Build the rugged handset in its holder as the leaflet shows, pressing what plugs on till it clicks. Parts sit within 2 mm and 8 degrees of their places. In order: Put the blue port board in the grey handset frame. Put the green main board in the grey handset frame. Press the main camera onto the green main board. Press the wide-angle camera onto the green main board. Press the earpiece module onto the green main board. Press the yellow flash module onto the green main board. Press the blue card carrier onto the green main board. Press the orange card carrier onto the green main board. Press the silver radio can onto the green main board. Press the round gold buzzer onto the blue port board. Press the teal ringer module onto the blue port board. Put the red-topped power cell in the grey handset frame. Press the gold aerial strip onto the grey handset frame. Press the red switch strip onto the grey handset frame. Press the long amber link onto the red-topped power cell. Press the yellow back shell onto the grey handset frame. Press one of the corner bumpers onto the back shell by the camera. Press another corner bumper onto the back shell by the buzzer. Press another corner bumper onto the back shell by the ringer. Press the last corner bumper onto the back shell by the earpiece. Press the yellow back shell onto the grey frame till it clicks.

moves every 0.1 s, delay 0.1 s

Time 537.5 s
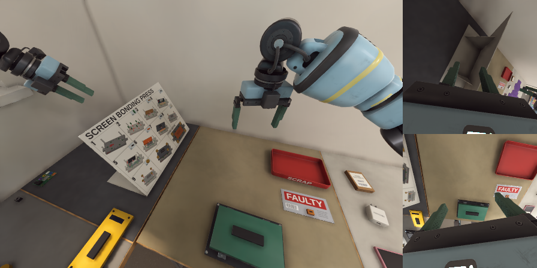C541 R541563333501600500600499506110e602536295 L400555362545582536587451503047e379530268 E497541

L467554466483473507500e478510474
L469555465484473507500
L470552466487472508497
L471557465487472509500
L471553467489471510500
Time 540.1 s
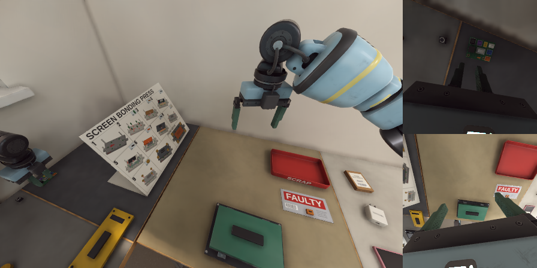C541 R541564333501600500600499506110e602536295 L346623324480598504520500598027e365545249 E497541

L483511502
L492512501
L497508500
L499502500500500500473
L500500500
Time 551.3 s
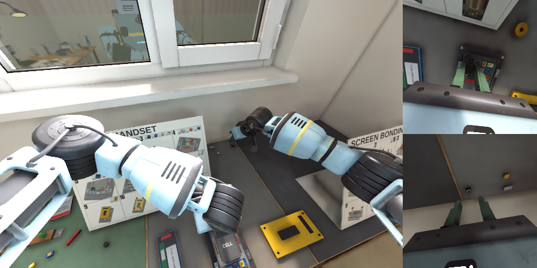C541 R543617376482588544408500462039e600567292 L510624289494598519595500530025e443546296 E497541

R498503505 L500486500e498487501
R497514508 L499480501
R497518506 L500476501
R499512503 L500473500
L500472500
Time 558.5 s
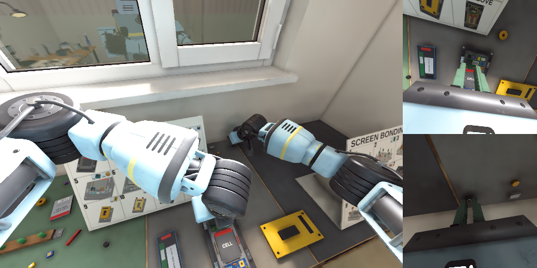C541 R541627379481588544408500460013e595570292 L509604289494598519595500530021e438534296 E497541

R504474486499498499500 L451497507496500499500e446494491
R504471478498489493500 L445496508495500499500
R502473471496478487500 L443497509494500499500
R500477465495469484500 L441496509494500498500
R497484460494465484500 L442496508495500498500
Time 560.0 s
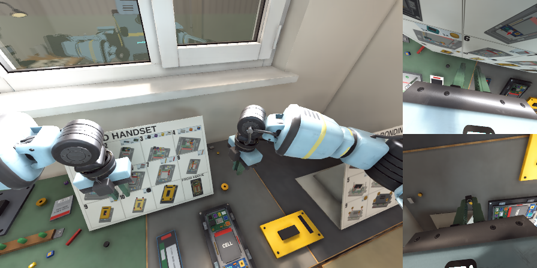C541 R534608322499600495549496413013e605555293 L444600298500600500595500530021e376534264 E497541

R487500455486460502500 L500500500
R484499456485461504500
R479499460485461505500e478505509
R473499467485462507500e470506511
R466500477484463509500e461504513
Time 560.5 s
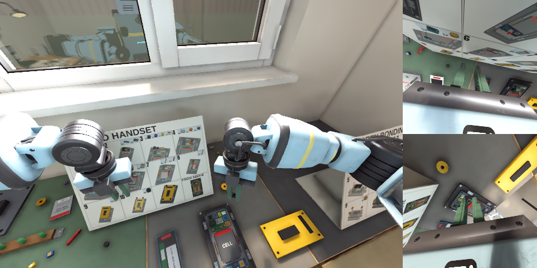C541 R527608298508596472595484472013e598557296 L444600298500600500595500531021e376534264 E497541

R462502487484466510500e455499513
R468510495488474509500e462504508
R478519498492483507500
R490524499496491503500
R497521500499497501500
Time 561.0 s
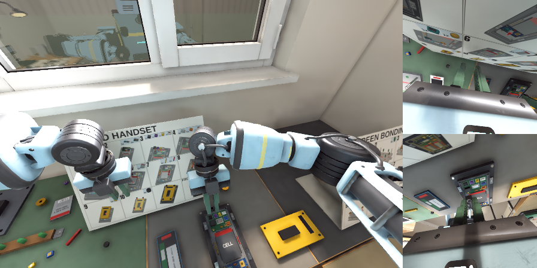C541 R510612291514588454596499528013e578560300 L444600298500600500595500531021e376534264 E497541

R500512500
R500504500
hold
hold
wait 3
R502503498
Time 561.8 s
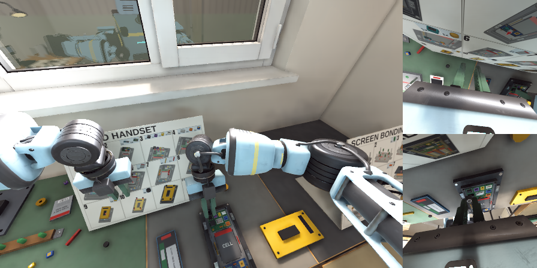C541 R509618291515588454595500531013e577563300 L444600298500600500595500531021e376534264 E497541

R504507497
R503509497
R501508499
R500507500
R500505500
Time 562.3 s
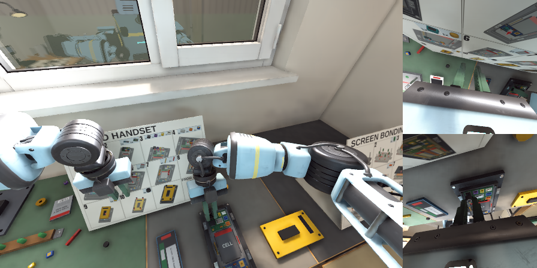C541 R510621290515588454595500531013e578565299 L444600298500600500595500531021e376534264 E497541

R500504500
R500504500
R500505500
R500506499
R500510498
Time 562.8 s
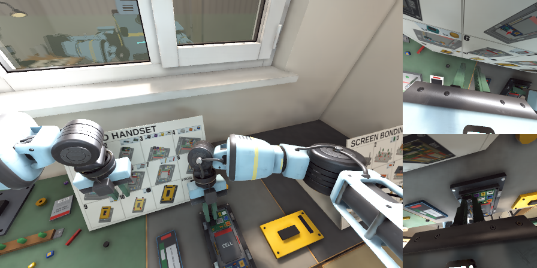C541 R511623290515588454595500531013e577566299 L444600298500600500595500531021e376534264 E497541

R500513497
R500514497
hold
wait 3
R500508499
R500503500
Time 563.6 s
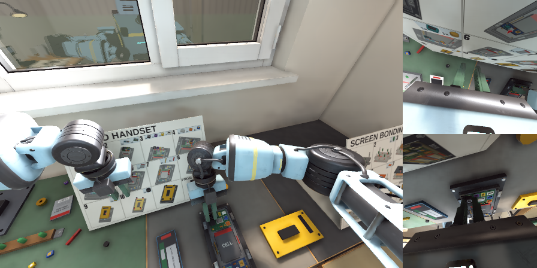C541 R510624290515587454595500531013e577567299 L444600298500600500595500531021e376534265 E497541

R499500500
R499498500
hold
hold
hold
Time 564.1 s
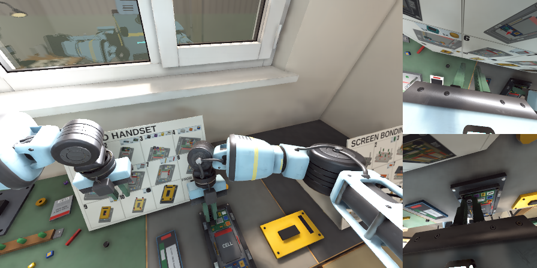C541 R510623290515588454595500531013e577566299 L444599298500600500595500531021e376534264 E497541

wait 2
L489503492
R500501500500501500510 L476506483500500500503
R500501500500501500506 L463509474501500500500
R500500500500500500500 L455510468502500501504
R500493500 L449511464503500501500
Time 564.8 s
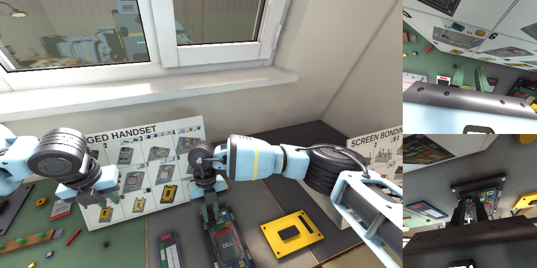C541 R510623290514588454595500530019e578566298 L435602292500600501595500530024e368537254 E497541

R499485501 L447512465503500502500
R498478506 L442511475504500502500
R496473513501501499504 L439509488504499502504
R494464519505510496500 L438506507503499502500
R494457522510521493503 L440504524503500502500
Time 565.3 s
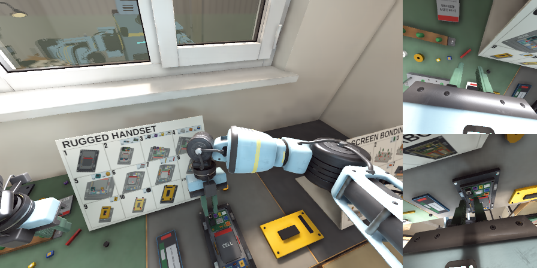C541 R509614293514588455596500529023e577562300 L405608277498600507595500531030e357543215 E497541

R498453517513530491500e506463505 L443502535503500502500
R504454508515535490500e514461502 L445501539503499501504
R515461496515537491500 L448502541504499501500
R524471492515538493504 L452507543504500502500
R525482512514540495500 L467517548504500502500
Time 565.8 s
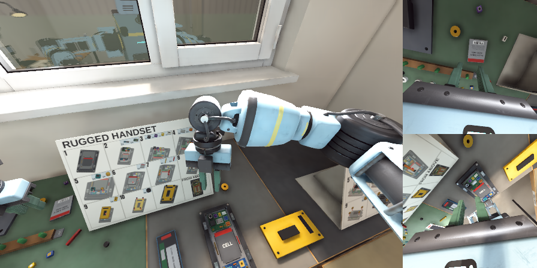C541 R511591299508595471595484474026e583544302 L374609294496599513595499532034e357543213 E497541

R520491537513540497500 L485524552504500502503e505498547
R515498551512540498500 L495523551503500501500e509498550
R512500554512540500505 L500514546503500501500e510499543
R510500554512541502500 L503514531e509501532
R511501554511541504500 L503513519
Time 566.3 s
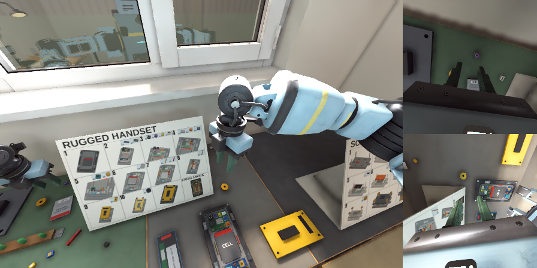C541 R520586317499600493550495414035e595537298 L364619318494598518595500532037e360543235 E497541

R510502554511540506500 L501508509
R510506553510539507504
R508514549509538509500
R505523542508537510500e501513500 L501500501
R502533532507535511500e503518499
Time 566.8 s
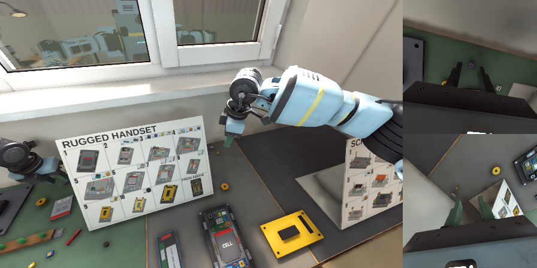C541 R525588345491598516478514404039e597539297 L364623323494598519595500532037e362543241 E497541

R498538523507533512504
R495542517507532513500
R492539515506530514500
R490534517505528514500
R488528520504524513505
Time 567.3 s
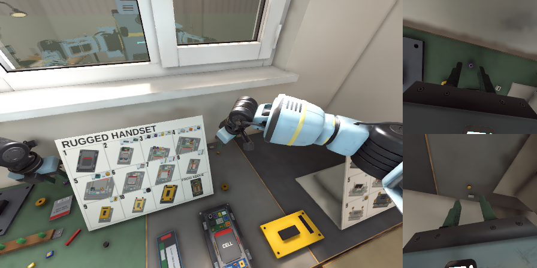C541 R524607358485592535423511437043e597551297 L365622324494598519595500532037e362543241 E497541

R485523524503517510500
R484519527502510506500
R486514524
R489510518501501501500
R494504510
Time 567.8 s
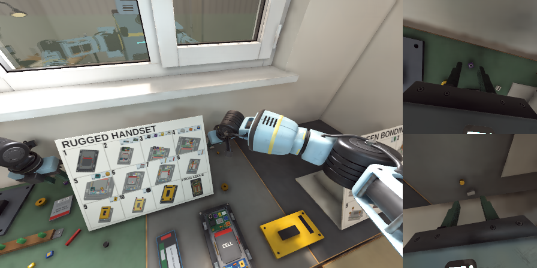C541 R517619370482588544408500461048e587560298 L365622323494598519595500532037e362543241 E497541

hold
R500500500
hold
L501500498500499500497
L505497490500497500500
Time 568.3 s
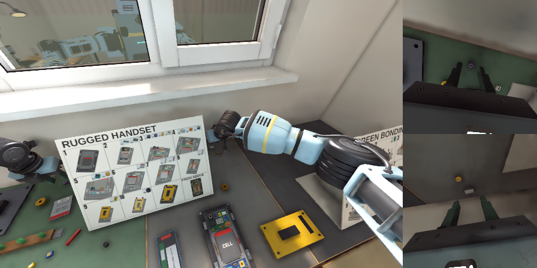C541 R515620373481588544408500461048e584561299 L365622323494598519595500532037e362543241 E497541

L510494479499493500497
L511493466499483500500
L508495461500473500497
L496501477500467500500
L486507500500467500500e502497509
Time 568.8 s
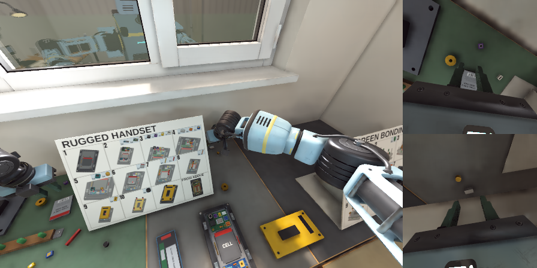C541 R515620373481588544408500461048e584561299 L369620309488598516581500559028e359543230 E497541

L488509523500478500500
L496507536500491500495
L500508533
L501509524
L500510514
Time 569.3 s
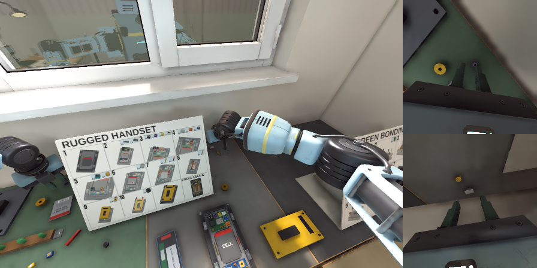C541 R515620373481588544408500461048e584561299 L365624322484598512562500579023e363543243 E497541

L500511507
L500507503
L500503501500500500477
hold
hold
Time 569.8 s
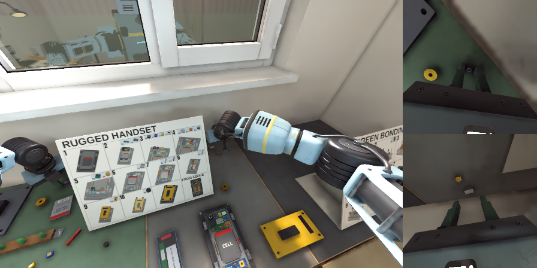C541 R515620373481588544408500461048e584561299 L365628325484598512562500579015e365545248 E497541

hold
hold
hold
L500493500
L500487499
L500486491
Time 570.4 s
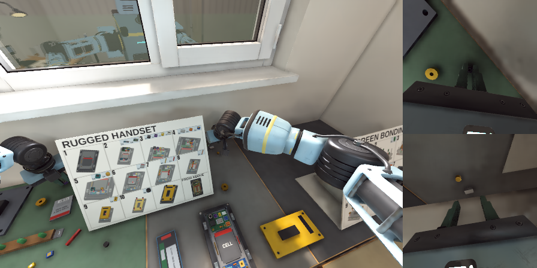C541 R515620373481588544408500461048e584561299 L365626325484598512562500579011e365545247 E497541

L500488480
L499484471
L499475465500501500500
L500461466499508500500
L502448470497515499500
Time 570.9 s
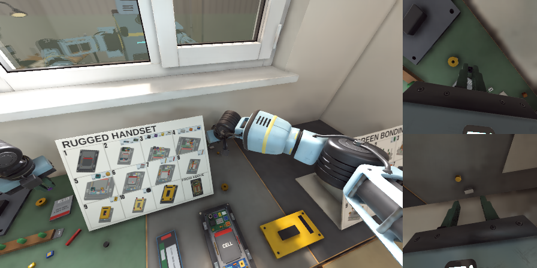C541 R515620373481588544408500461048e584561299 L365616311484598512564500577011e360542234 E497541

L508440478496520499500
L517441484495522499500
L535455487495523499500
L552471487496523499500
L562486488497523499500e501493510
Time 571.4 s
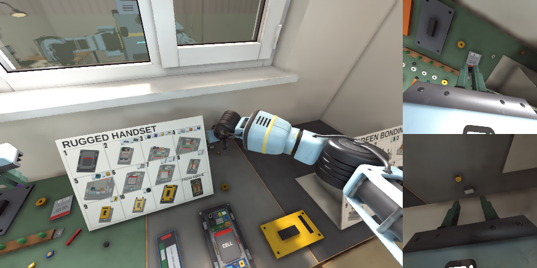C541 R515620373481588544408500461048e584561299 L376588301490599511588503548011e358540221 E497541

L565495489497523498500e502491517
L567500489498523497500e504491523
L568501489498523498500e505491528
L569500488498523498500e509489536
L569500488498523498500e513487541
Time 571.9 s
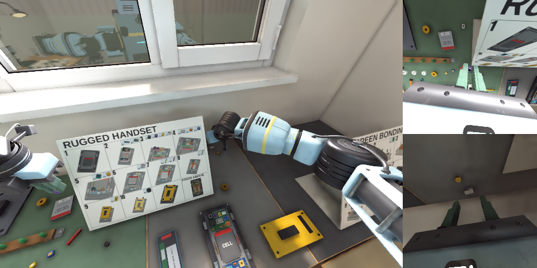C541 R515621373481588544408500461048e583561299 L411586295497599510600502507011e360536231 E497541

L569501490499523497500e518486545
L569500492499523497500e525485549
L569500495500523497500e532484553
L570500498500524498500
L571499501501524497500
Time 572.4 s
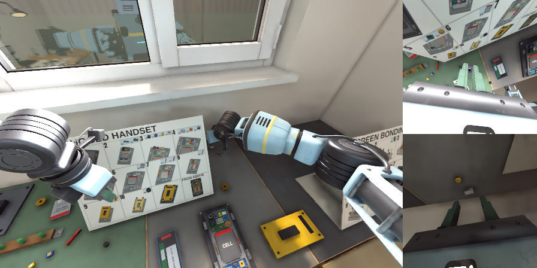C541 R515620373481588544408500461048e584561299 L447586290504600509594499465011e371528256 E497541

L570501503500523497500
L570500504501523497500e556494546
L570500504502523497500e559496540
L569500504502522497500e558498533
L569502503502523497500e560501528
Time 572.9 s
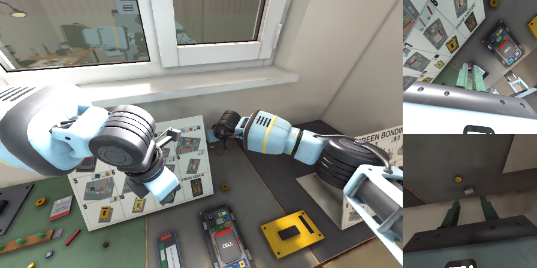C541 R515620373481588544408500461048e584561299 L484586292511599507570498429011e399523282 E497541

L565511504503523497500
L559525503503523497500
L541541503503520497500
L522554502503517497500e519533507
L507555501502510498500e508531504
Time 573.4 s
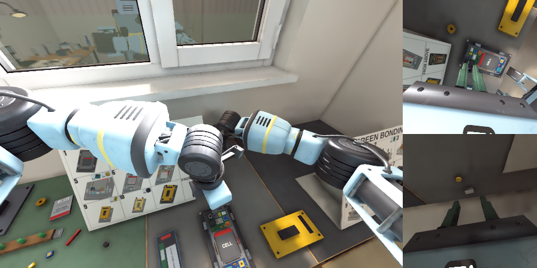C541 R515620373481588544408500461048e583561299 L513599294518598506536499407011e426531294 E497541

L501548500501504499500e505527502
L500537500
L500525501
L500514500
L499505500
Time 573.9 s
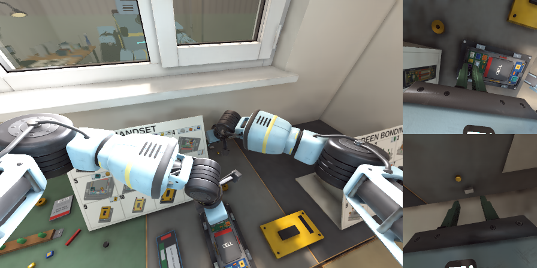C541 R515620373481588544408500461048e584561299 L514619294519598506530500405011e430544295 E497541

hold
hold
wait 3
L501502500
L501505500
L500506500
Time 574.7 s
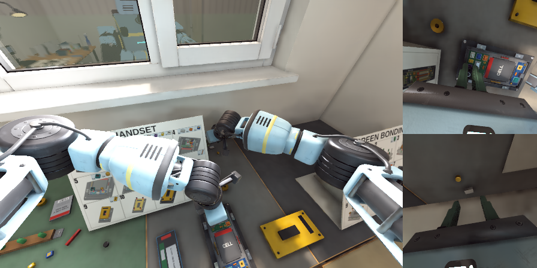C541 R515620373481588544408500461048e584561299 L514620294519598506530500405011e430545295 E497541

L500505500
L500504500
L501504500
L501505500
L500506500
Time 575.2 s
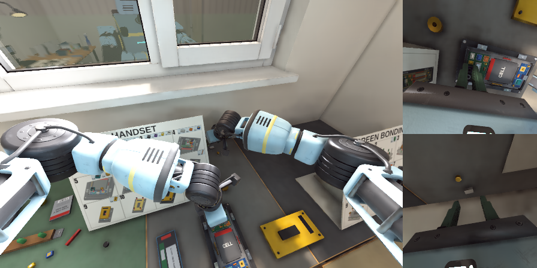C541 R515620373481588544408500461048e584561299 L514623294519598506530500405011e430547295 E497541

L500510500
L501514500
L501515500
hold
hold
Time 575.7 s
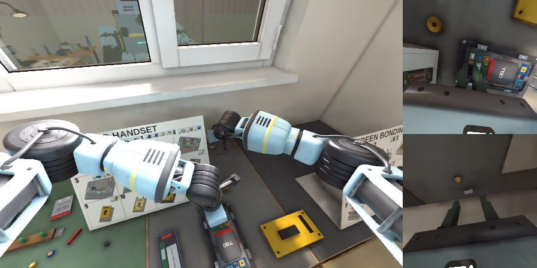C541 R515620373481588545408500461048e584561299 L515623295519598507530500405011e431548296 E497541

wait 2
L500509500
L499504500
L499501500
L499498500
hold
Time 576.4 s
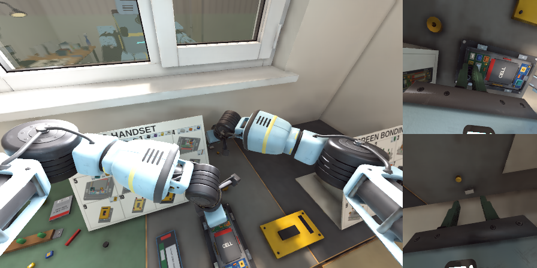C541 R515620373481588544408500461048e584561299 L514623294519598506530500405011e430548295 E497541

hold
hold
hold
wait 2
L500501500500500500510
L500502500500500500506
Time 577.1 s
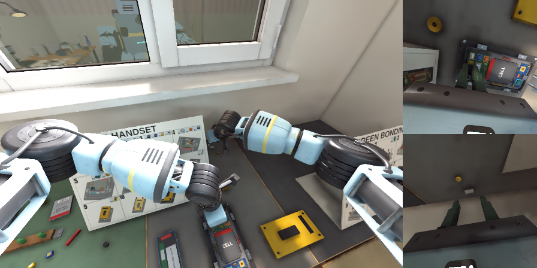C541 R515620373481588544408500461048e584561299 L514623294519598506530500405011e430548295 E497541

L500501500
hold
L500499500
L500493500
L500485500e500488500
L500476500e499482500
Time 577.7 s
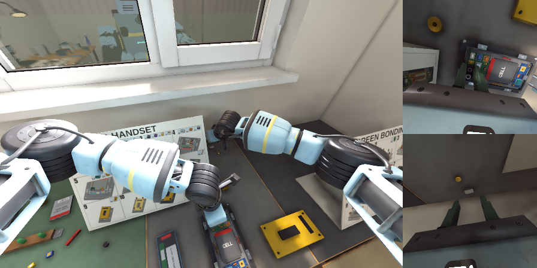C541 R515620373481588544408500461048e584561299 L514622294519598506530500405017e430547295 E497541

L500468500500500500503e497479500
L499457500e495475499
L496447500500501500500e492468497
L485444500
L470450498500502501503
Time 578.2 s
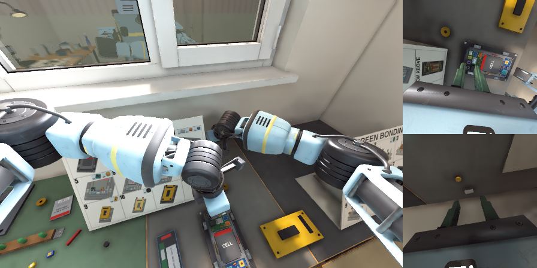C541 R515621373481588544408500461048e584561299 L513602294520598506530500405020e427535295 E497541

L453465497
L442482495500502500500
L436494494e435500471
L434499494499502500503e435504464
L434501495e439506458
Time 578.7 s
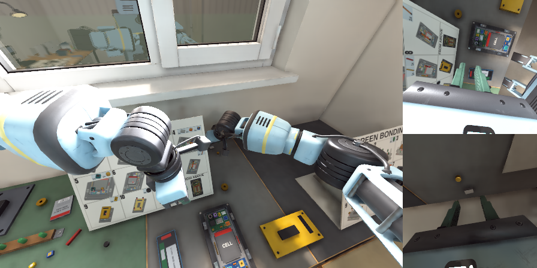C541 R515621373481588544408500461048e584561299 L488586292520598506527500404023e401527284 E497541

L434503495500502501500
L434501495500502501500
L434500495500502501503
L434501495
L434501496500501501500
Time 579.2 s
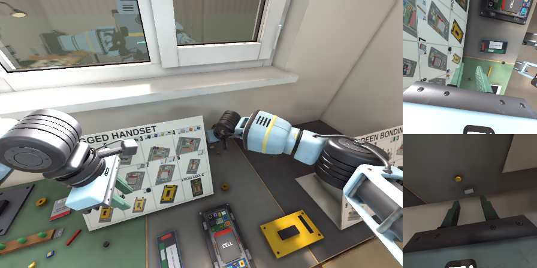C541 R515620373481588544408500461048e584561299 L453586288520598505523500403029e371532257 E497541

L433501499500502501500
L434501504500502501503
L435501509
L437501514499501501500
L440501518499502501500
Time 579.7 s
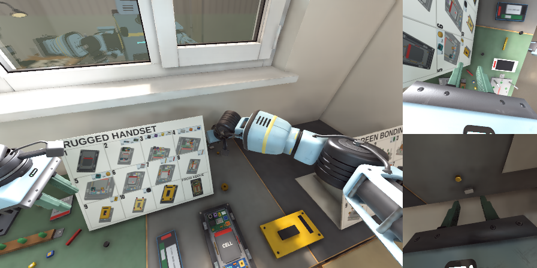C541 R515620373481588544408500461048e584561299 L418586289520598505521500402032e359539227 E497541

L442503520500502501503
L444510522500502501500
L447520523
L464538521500502501500e500502510
L483553519501502501503e502503516
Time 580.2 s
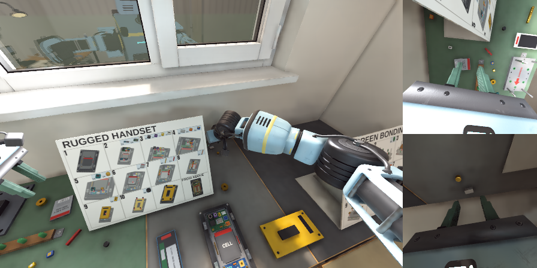C541 R515620373481588544408500461048e584561299 L387590299521598503517499402035e358541223 E497541

L501557523501502501500e505505527
L513552528e508507536
L520537533e511506541
L521522534
L517516527
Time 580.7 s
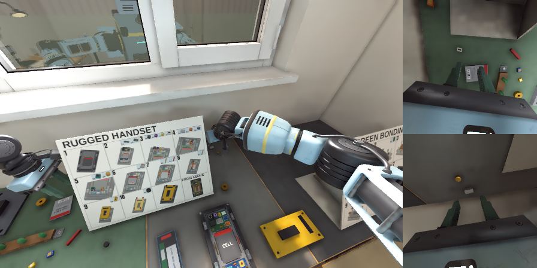C541 R515620373481588544408500461048e584561299 L387615312520598502515499401038e361543237 E497541

L511515516
L505510507
hold
hold
hold
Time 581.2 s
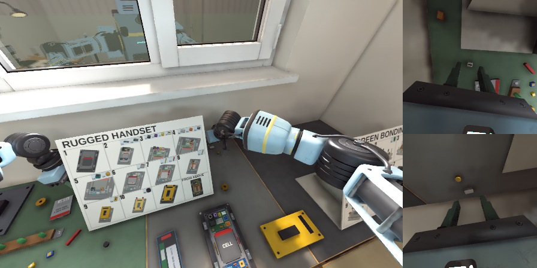C541 R515620373481588544408500461048e584561299 L392621320520598503515500401038e365545246 E497541

hold
L501508500500500500487
L503515499
L503518499
L501515500
L501509500
